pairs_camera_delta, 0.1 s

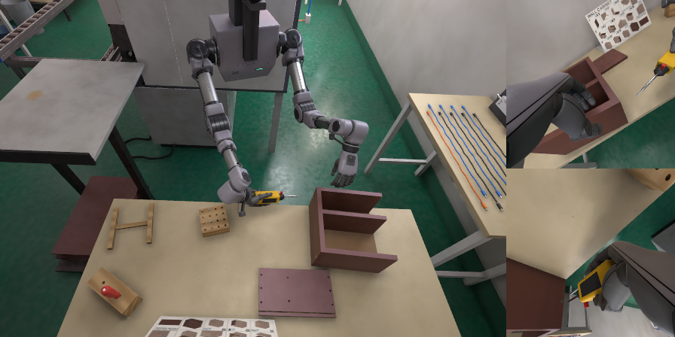R 70 142 1102, 96 3 29, -28 29 91, 29, tips -10 26 119, 22 64 124, 5 76 126, -14 80 121, -32 67 109. L 344 43 1088, -18 59 79, 9 -79 61, 36, tips 15 -21 124, 23 -72 125, 5 -72 125, -13 -73 121, -34 -74 109. Base. Camera 1855, 3 -61 -79

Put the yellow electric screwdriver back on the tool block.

R: position x=+0 y=+0 z=-1 rotation rx=+0.1 ry=+0.0 rz=+0.0 grip=-15 thumb thumb_x=+25 thumb_y=+50 thumb_z=-24 index index_x=-2 index_y=-26 index_z=-12 middle middle_x=+0 middle_y=-24 middle_z=-8 ring ring_x=+1 ring_y=-9 ring_z=-1 little little_x=+0 little_y=+0 little_z=+0 | L: position x=+0 y=+0 z=+0 grip=+1 thumb thumb_x=+1 thumb_y=+0 thumb_z=+0 index index_x=+0 index_y=+0 index_z=+0 middle middle_x=+0 middle_y=+0 middle_z=+0 ring ring_x=+0 ring_y=+0 ring_z=+0 little little_x=+0 little_y=-1 little_z=-1 | base forward=+0 left=+0 turn_left=+0.0
